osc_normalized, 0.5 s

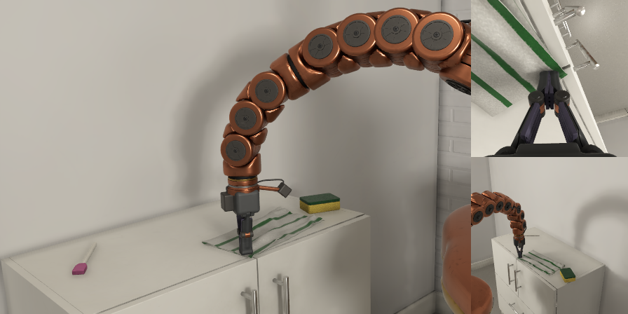R 181 611 16, 0 0 -100, -93 -37 -1, 0. Camera -960 518 449, 98 9 -20, 8 -100 -5

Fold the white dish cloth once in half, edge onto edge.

[0.189, -0.104, 0.310, 0.004, 0.001, 0.000, 0.56]
